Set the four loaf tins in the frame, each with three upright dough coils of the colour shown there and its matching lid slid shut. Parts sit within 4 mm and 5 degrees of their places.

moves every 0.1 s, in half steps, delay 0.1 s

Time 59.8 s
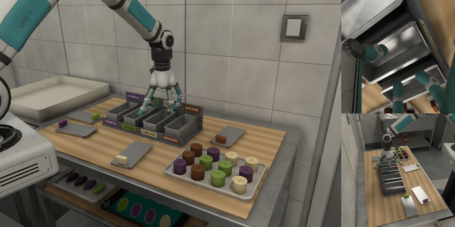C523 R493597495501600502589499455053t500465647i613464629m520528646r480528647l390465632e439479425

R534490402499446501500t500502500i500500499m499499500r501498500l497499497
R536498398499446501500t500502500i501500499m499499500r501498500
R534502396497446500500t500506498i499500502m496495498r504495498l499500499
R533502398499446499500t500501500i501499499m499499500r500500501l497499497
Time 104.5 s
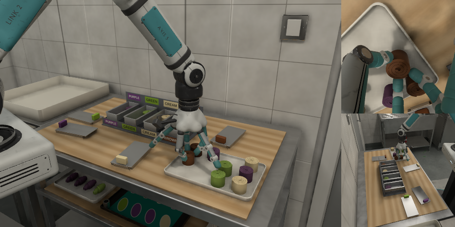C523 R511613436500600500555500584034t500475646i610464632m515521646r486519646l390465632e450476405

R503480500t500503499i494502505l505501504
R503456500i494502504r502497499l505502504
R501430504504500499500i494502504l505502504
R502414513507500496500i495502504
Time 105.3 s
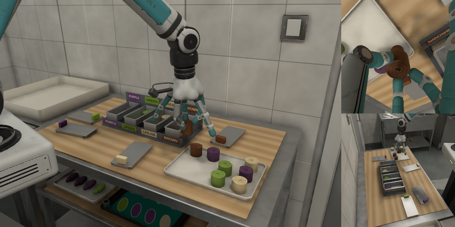C523 R509588450506599509554489583033t500476646i598468641m515521646r486519646l400467639e436466401

R490494608513500493500i498501501l504501502
R490510605513500493500i498501501
R491530601513500493500i498501501l503501502
R492548591514500494500i498501501l503501502
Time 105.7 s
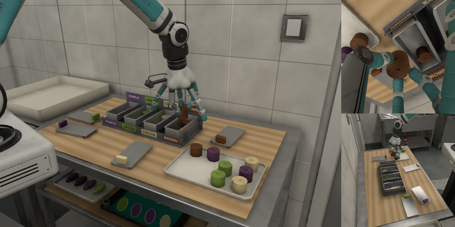C523 R507589473512598517554480582032t500476646i595469642m515520646r486519646l404469641e437469409

R499568561511498494500
R505580530507500496500
R507570513504500499500
R507550507
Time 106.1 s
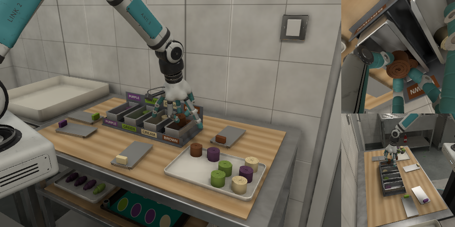C523 R507604482514596522553474581032t500476646i594470643m515520646r487519646l406469643e442476417

R506526503
Ri499500500m497497499
hold
hold
R506510500
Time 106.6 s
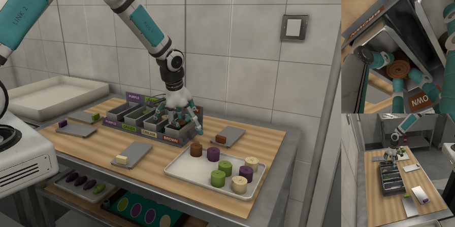C523 R507607482514596523552473581031t500476646i593470643m514520646r486518646l406469643e444477418

R506514500
R504514501
Rt500503499m498498499r502498499
R503504500t500501500m499499500r501499500
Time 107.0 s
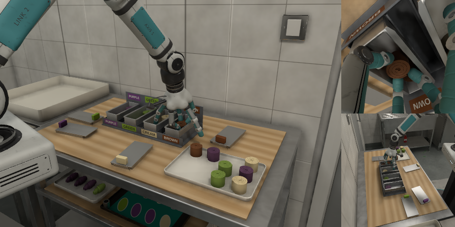C523 R507609483514596522552473581031t500476646i593470643m514520646r487518646l406469643e445479419

Rt500499500m500501500r500501500
Rr499501500
Rm501501500
Rt500499500m501501500r498501500
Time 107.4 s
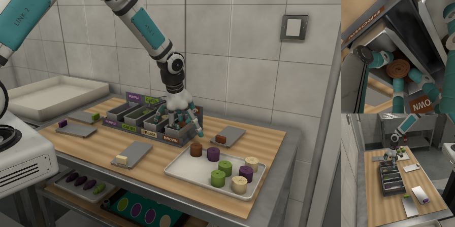C523 R507609483514596523552473581034t500475646i593470643m514521646r486519646l406469643e445479419

Rm501501500r498502500
Rt500499500
hold
R504500501r498502501
R506498503r497502501
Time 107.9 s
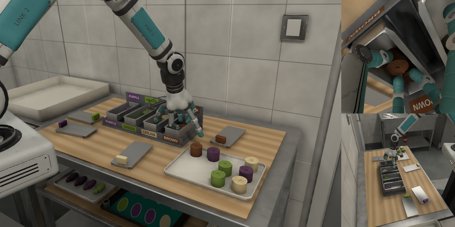C523 R507609483514596523552473581036t500473646i593470643m515522647r486520646l406469643e445479419

R504494504
R504490501m501501500
R503480500t500499500i504499498r498502500l497499498
R503474497t500498500i510497494m501501500l489497493
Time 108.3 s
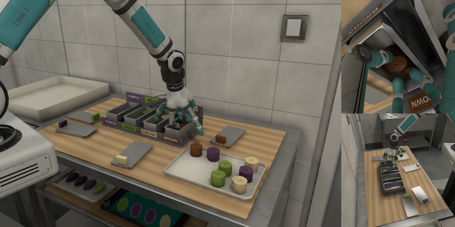C523 R508607483514596523552473581038t500473646i593470643m516522647r483522647l406469643e444477418

R499468493496500501500i512496492m501501500r500501500l487496491
R496466490493500504500i511496492l488496491
R496468490492500506500t500499500i509497494l491497493
R496474490490500507500i506498495l494498495
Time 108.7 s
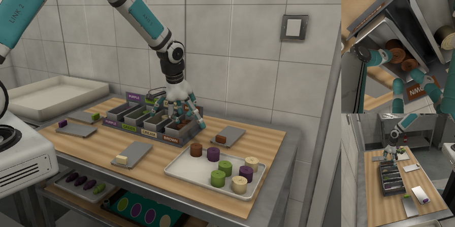C523 R507599482513597519553477582041t500472646i606466635m517523647r483523646l393465634e441474416

R500486494i505498496l496499497
hold
R503502500
Rl499500499
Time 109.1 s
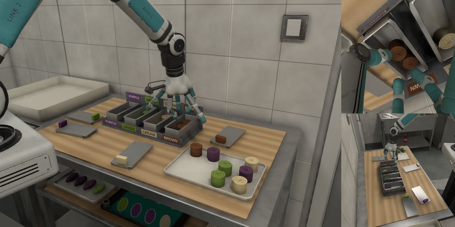C523 R506596481510598516553481582042t500471646i613463629m517524647r483523647l389464631e440474416

R503502497t500498500m501502500r499502500l498499498
R511502486499500501500
R522502471497500503500
R535502453494500503500m501501500r499501500
R543502439492500506500
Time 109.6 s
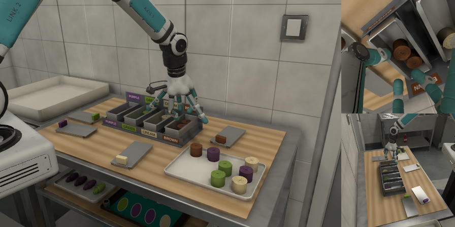C523 R509596476509598515554483583046t500469646i613463629m518525647r482525647l387463629e442474414

R550502429492500506500
R553502423492500506500
R553502420490500507500
R554504422489500506500
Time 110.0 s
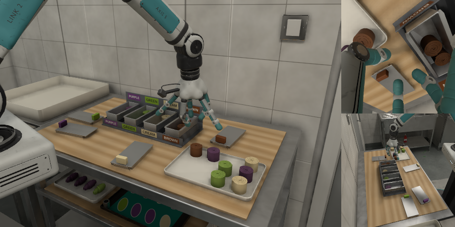C523 R518596460505600509554490583047t500469646i613463629m518526647r482526647l387463629e448476409

R553506426490500504500
R547506432492500506500
R539508443493500504500
R529510459494500503500
